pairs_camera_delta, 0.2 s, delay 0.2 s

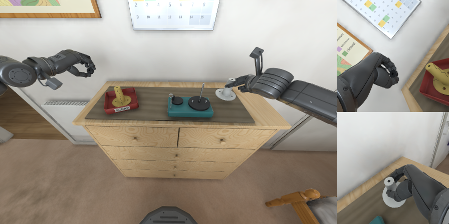R 303 -134 545, -42 1 91, 84 -38 39, 25, tips 15 25 124, 25 65 125, 6 66 125, -10 40 60, -21 40 54. L -349 -185 501, 10 6 99, -45 89 -1, 21, tips 15 -28 125, 21 -63 126, 4 -66 126, -13 -59 122, -28 -61 109. Base. Camera 399, 0 -72 -69

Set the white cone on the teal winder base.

R: position x=-44 y=-50 z=-75 rotation rx=+0.0 ry=-11.1 rz=-10.8 grip=-15 thumb thumb_x=+2 thumb_y=+21 thumb_z=-6 index index_x=-2 index_y=-10 index_z=-4 middle middle_x=+0 middle_y=-9 middle_z=-3 ring ring_x=+0 ring_y=+1 ring_z=-2 little little_x=+0 little_y=+1 little_z=-3 | L: position x=+0 y=+0 z=+0 grip=-15 thumb thumb_x=+1 thumb_y=-10 thumb_z=-2 index index_x=+0 index_y=+5 index_z=-1 middle middle_x=+0 middle_y=+5 middle_z=-2 ring ring_x=+0 ring_y=-1 ring_z=+0 | base forward=+0 left=+0 turn_left=+0.0
